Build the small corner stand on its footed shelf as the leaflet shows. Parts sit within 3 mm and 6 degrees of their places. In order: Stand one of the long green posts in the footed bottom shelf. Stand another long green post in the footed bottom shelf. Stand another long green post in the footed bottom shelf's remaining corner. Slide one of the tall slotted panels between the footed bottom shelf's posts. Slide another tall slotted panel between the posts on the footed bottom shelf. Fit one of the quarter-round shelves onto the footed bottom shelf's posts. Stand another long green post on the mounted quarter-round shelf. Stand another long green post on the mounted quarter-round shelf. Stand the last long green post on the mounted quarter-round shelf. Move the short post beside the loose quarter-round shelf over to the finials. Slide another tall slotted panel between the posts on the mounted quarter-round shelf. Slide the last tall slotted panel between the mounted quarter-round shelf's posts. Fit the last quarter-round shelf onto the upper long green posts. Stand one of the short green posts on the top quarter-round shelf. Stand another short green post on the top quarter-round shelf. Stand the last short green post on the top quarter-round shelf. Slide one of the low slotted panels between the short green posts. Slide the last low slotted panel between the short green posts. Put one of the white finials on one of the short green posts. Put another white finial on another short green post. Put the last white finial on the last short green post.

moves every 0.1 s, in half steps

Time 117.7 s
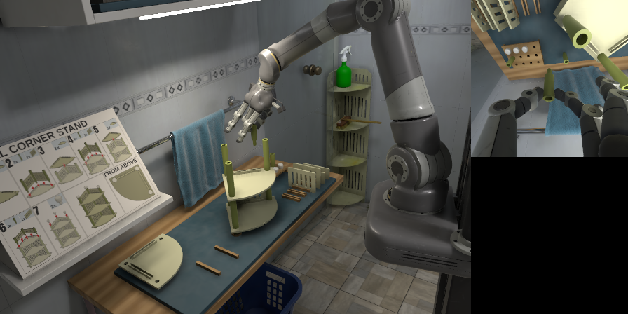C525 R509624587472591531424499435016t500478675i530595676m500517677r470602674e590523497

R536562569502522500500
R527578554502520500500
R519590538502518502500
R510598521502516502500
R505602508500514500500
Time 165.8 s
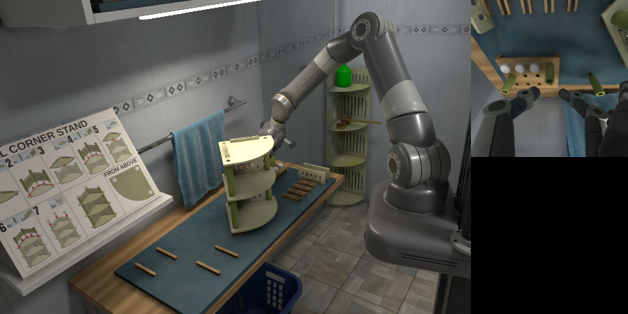C525 R516665601469591529432500427035t500470676i530625657m500527678r470623658e595541528

hold
hold
hold
R500518498
R500534498t500504500m500496500r500501499
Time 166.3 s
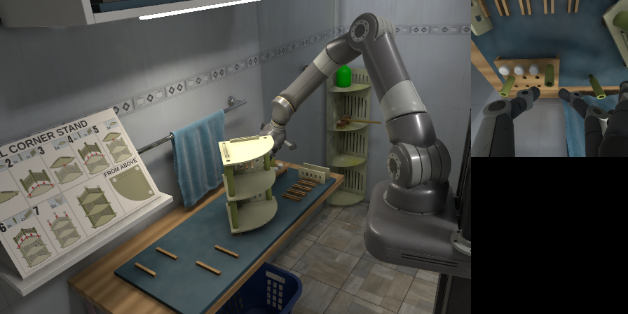C525 R516668601469591529432500427034t500470676i530625657m500527678r470623658e595542529

R500536500
R500530500t500504500m500496500
R500526500i500499501m500496499r500501499
R500524500t500502500i500500501m500499500r500502498
R500516500t500502499i500499501m500496499r500502498
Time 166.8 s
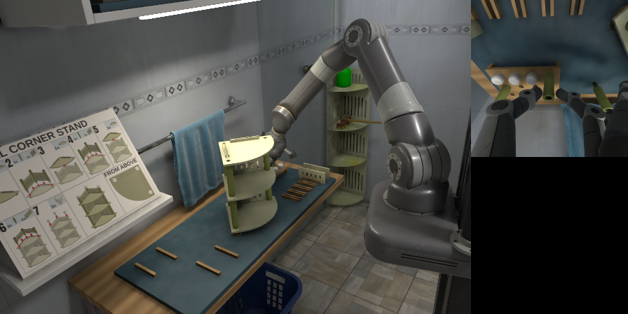C525 R516676601469591529432500427025t500474676i530625657m500522678r470622659e592546532

Rt500499500i500500499m500501500
Rt500500501r500504497
Rt500503501i500503498m500497501r500503497
hold
Rt500505500
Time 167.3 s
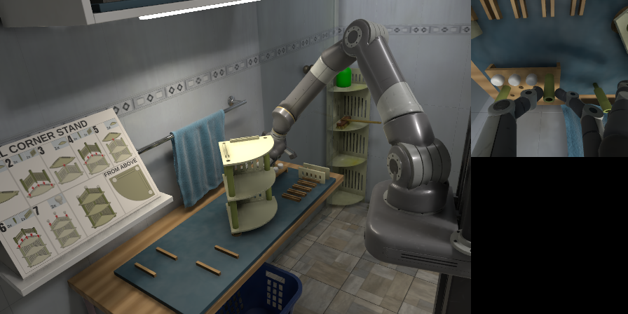C525 R516676601469591529432500427021t500476676i530623659m500520678r470624657e591546532

Rt500506500m500495500
Rt500503499i500500501m500495498r500499501
Rt500505498i500495505m500491496r500494505
R500498500t500507497i500493506m500487495r500493506
R500486500i500491507r500492506
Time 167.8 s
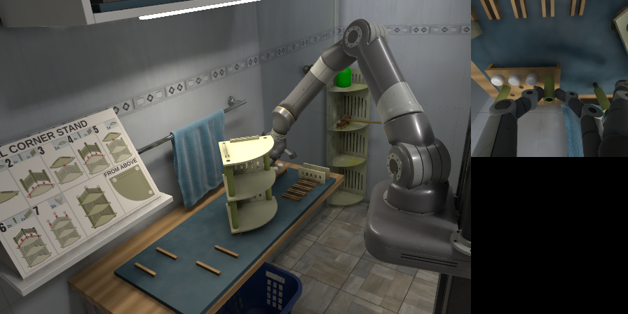C525 R516675601469591529432500427017t500478676i530619662m500519678r470619661e591546532

R500472500t500508497i500492506m500487496r500492506
R500466500i500492506r500492506
R500468500i500492505r500492505
R500478500i500492505r500492505
R500492500i500492505r500492505
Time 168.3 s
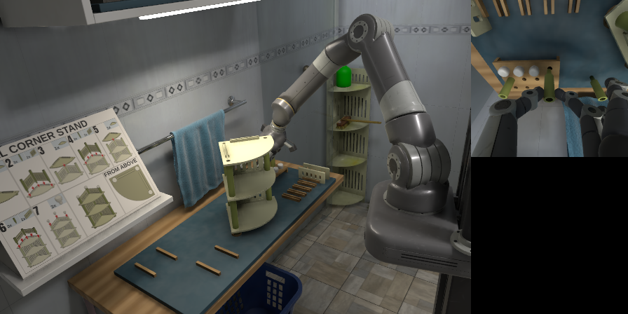C525 R517668601469591529432500427017t500478676i530607670m500519678r470607670e594542530

Ri500492505m500487495r500492505
Ri500492504r500492505
R500496498i500495502m500488495r500492504
R500470498
R500440500t500507498i500496502m500489496
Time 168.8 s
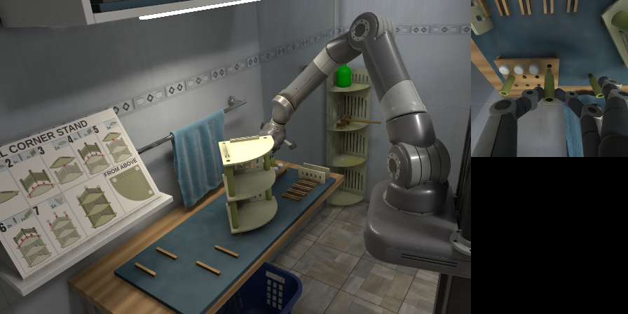C525 R516666601469591529432500427017t500478676i530598675m500519678r470597675e595541529

R500416502t500506498r500498501
R500406500m500490497
R500400498
R498398498498500502500r500499500
R493400493
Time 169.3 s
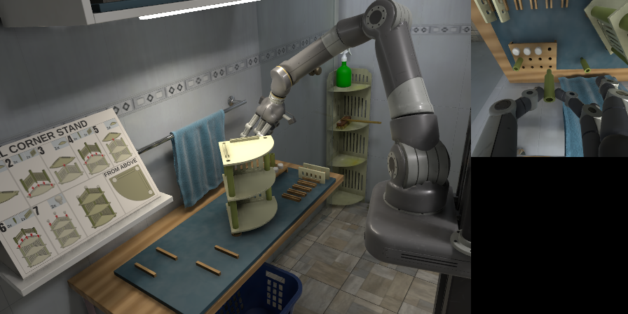C525 R516640601468590529432499427017t500478676i530595677m500519678r470595676e601533519

R487404485
R477408472
R471412462
R462422451498498502500
R453434442
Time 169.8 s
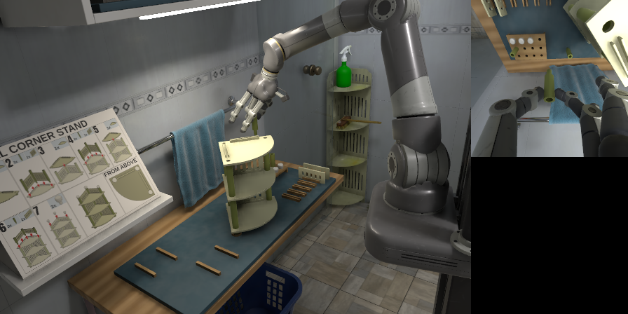C525 R508614591467590528433498426017t500478676i530595677m500519678r470594676e601526507

R446446435e487484465
R443456429e485486467
R443464427e483488469
R441468425498500502500
R441470425
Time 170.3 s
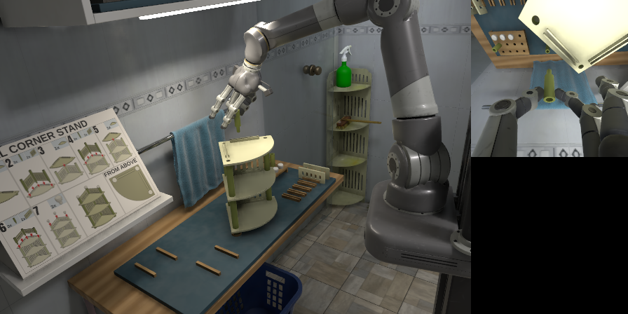C525 R492603571466590528432497426017t500478676i530595677m500519678r470594676e596522497

R441474427
R446482433
R455490442
R473498464
R489504485
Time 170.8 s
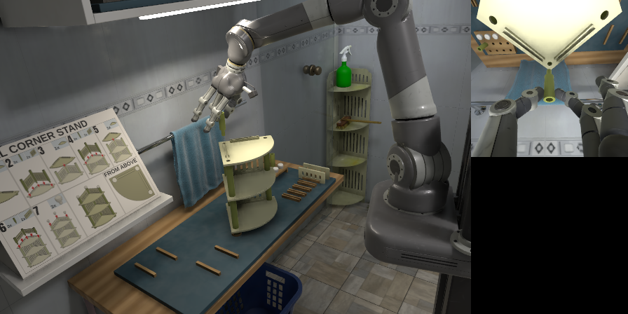C525 R481600556466590528432497426017t500478676i530595677m500519678r470594676e591521493

hold
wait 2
R500500500
hold
hold
R500506500
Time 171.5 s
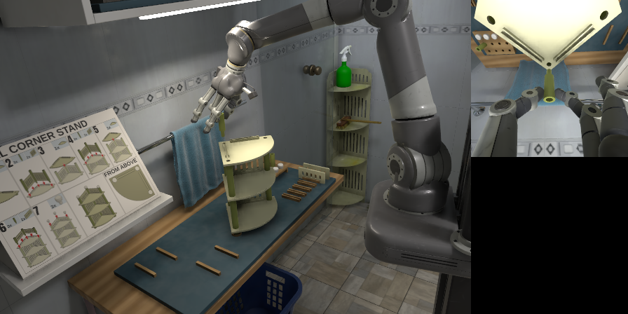C525 R481600556466590527433497426017t500478676i530595677m500519678r470594676e591521493

R500514500
R500522500
R500526500
R500526500
R500524500
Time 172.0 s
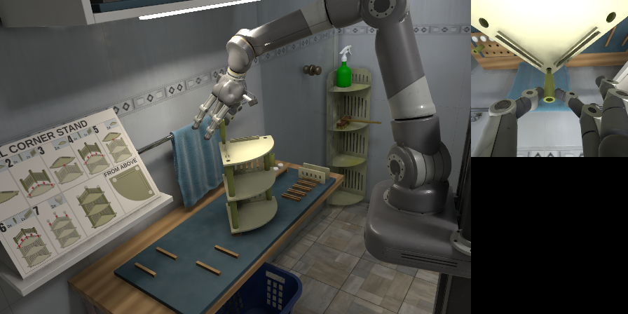C525 R481607556466590527433497426017t500478676i530595677m500519678r470594676e591522494

R500522498
R500518498
R500512500
R502508500
hold
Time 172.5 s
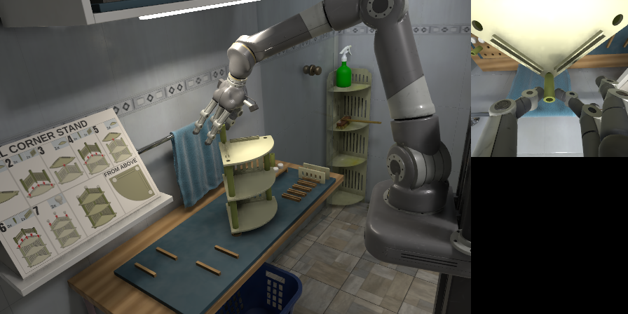C525 R481610556466590527433497426017t500478676i530595677m500519678r470594676e590522495

hold
hold
R498508500
R498516500t500504499m500492497
R500514500t500501499m500497499
Rt500499500m500501500
